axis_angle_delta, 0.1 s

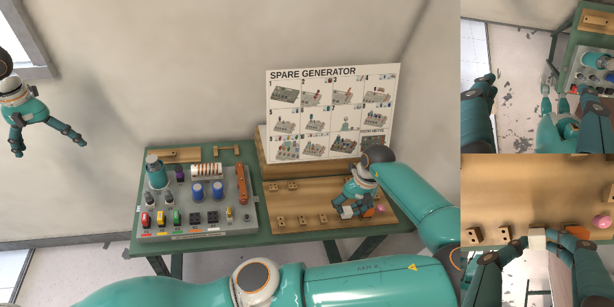R 317 -573 880, 0 0 -100, -8 -100 0, 24, tips 0 -21 145, 12 20 146, -12 20 146. L 507 216 1110, 0 0 -100, 0 -100 0, 126, tips 0 75 145, 12 -74 147, -12 -74 147. Base. Camera -43 -159 1621, 65 -10 -75, -17 -99 -1

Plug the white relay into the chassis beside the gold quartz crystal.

right position: 0.0 0.0 0.2; gripper: 0.7; thumb: 0.0 3.2 -1.7; index: 0.0 -2.3 -1.0; middle: 0.0 -2.4 -1.1
base: 0.0 0.0 0.0
